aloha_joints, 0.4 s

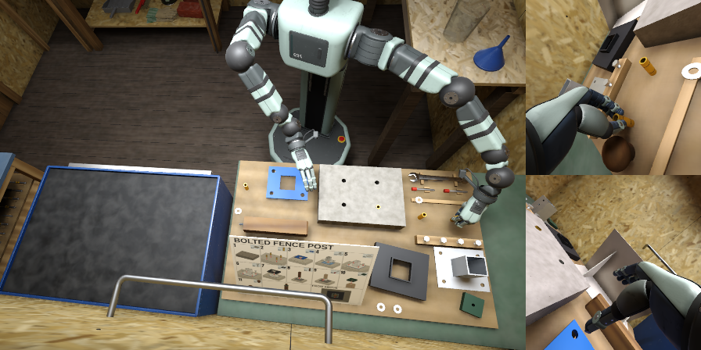R joints 113 -11 40 97 -4 50 -38, 524 183 132, 47 40 -79, 60 51 61, 81, tips 13 -10 103, 18 89 104, 3 90 105, -11 90 102. L joints 114 71 -5 42 -24 -43 -56, 415 695 53, -1 0 -100, -100 5 1, 8, tips 12 -29 104, 20 -48 106, 5 -51 105, -8 -34 51. Torso joints 709. Base. Camera 911 286 1136, -31 -24 -92, -43 90 -9
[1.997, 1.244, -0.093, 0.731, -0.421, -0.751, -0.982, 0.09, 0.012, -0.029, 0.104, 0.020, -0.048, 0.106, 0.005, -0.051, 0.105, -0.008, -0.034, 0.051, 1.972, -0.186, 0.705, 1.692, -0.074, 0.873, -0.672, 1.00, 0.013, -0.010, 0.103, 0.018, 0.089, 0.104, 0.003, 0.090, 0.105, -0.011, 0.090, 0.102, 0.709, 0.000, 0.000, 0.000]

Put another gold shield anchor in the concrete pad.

[2.271, 1.182, -0.376, 0.852, -0.454, -0.730, -0.942, 0.00, 0.014, -0.036, 0.102, 0.019, -0.044, 0.104, 0.005, -0.047, 0.104, -0.008, -0.035, 0.049, 1.972, -0.185, 0.705, 1.692, -0.075, 0.872, -0.672, 1.00, 0.013, -0.010, 0.103, 0.018, 0.089, 0.104, 0.003, 0.090, 0.105, -0.011, 0.090, 0.102, 0.709, 0.000, 0.000, 0.000]
